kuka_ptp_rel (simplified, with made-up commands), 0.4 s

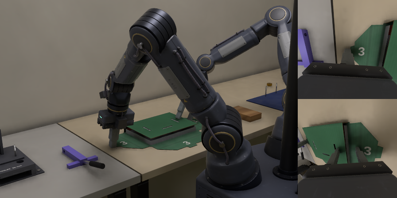R joints 10 38 37 108 -21 38 37, 423 5 28, 0 49 -87, -1 -87 -49, 52. L joints 42 18 34 114 -47 45 14, 423 330 14, 18 7 -98, -10 -99 -9, 0. Torso joints 369. Base. Camera -638 997 551, 76 -59 -29, -62 -79 -2

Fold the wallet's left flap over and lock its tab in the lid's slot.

R: GRIP(52.8)
L: PTP_REL {A1 0.10, A2 -3.38, A3 -1.84, A4 3.69, A5 -0.37, A6 -7.13, A7 9.17}
